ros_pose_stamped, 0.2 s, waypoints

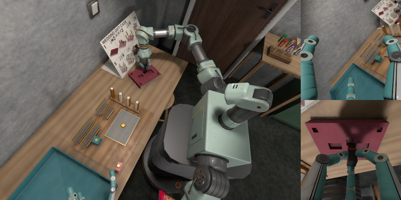R 446 -447 94, -19 14 -97, -90 -41 12, 19, tips 0 -14 146, 17 10 146, -16 9 146. L 458 337 322, 68 -73 -7, -73 -68 -10, 142, tips 0 82 147, 71 -41 147, -71 -41 147. Camera 332 302 928, 1 -50 -86, -96 -24 13
right_pose: {position: {x: 0.4460, y: -0.4472, z: 0.0939}, orientation: {x: -0.831, y: 0.543, z: 0.120, w: 0.004}}
right_gripper: {position: 0.0191}
right_thumb: {thumb_x: 0.0000, thumb_y: -0.0142, thumb_z: 0.1459}
right_index: {index_x: 0.0171, index_y: 0.0103, index_z: 0.1458}
right_middle: {middle_x: -0.0159, middle_y: 0.0092, middle_z: 0.1456}
left_pose: {position: {x: 0.4583, y: 0.3368, z: 0.3218}, orientation: {x: 0.656, y: -0.325, z: 0.638, w: 0.239}}
left_gripper: {position: 0.1421}
left_thumb: {thumb_x: 0.0000, thumb_y: 0.0820, thumb_z: 0.1466}
left_index: {index_x: 0.0711, index_y: -0.0410, index_z: 0.1465}
left_middle: {middle_x: -0.0711, middle_y: -0.0410, middle_z: 0.1465}

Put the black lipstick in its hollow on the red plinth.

right_pose: {position: {x: 0.4461, y: -0.4473, z: 0.0935}, orientation: {x: -0.841, y: 0.528, z: 0.117, w: 0.003}}
right_gripper: {position: 0.0041}
right_thumb: {thumb_x: 0.0000, thumb_y: -0.0078, thumb_z: 0.1430}
right_index: {index_x: 0.0063, index_y: 0.0043, index_z: 0.1402}
right_middle: {middle_x: -0.0062, middle_y: 0.0058, middle_z: 0.1416}
left_pose: {position: {x: 0.4581, y: 0.3367, z: 0.3219}, orientation: {x: 0.656, y: -0.324, z: 0.638, w: 0.239}}
